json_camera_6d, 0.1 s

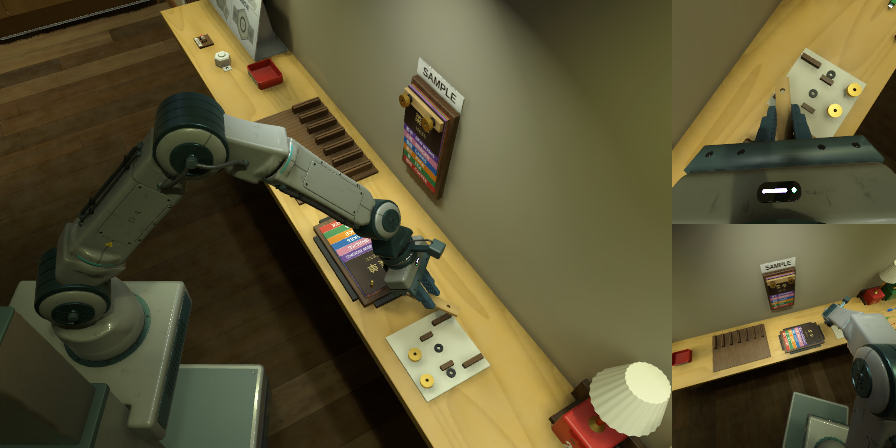R 187 144 1035, 52 68 51, -39 72 -57, 21. Base. Camera 984, -1 -61 -79
{"arm": {"position": [0.187, 0.144, 1.035], "rotation": [0.756, -0.098, -0.647, -0.392, 0.724, -0.567], "gripper": 0.021}, "base": [0.000, 0.000, 0.000]}

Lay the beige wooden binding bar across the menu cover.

{"arm": {"position": [0.173, 0.131, 1.042], "rotation": [0.799, -0.191, -0.570, -0.234, 0.774, -0.588], "gripper": 0.000}, "base": [0.000, 0.000, 0.000]}
